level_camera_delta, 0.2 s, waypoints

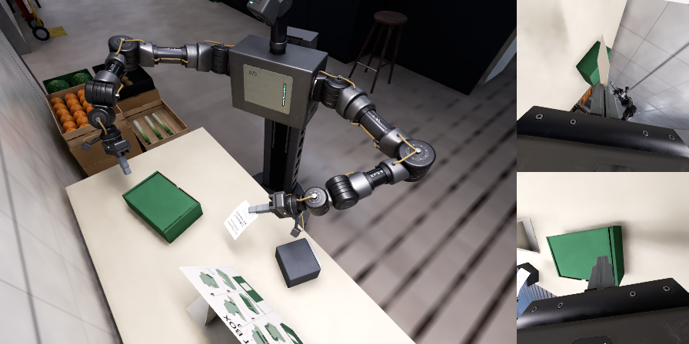R -488 755 662, 21 90 -39, -77 40 50, 0. L -14 740 481, -93 35 8, -36 -90 -25, 0. Base. Camera 921, 0 75 66, 100 -1 0

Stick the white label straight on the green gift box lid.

R500500500500500500504 L439500521502493498499 B500500500
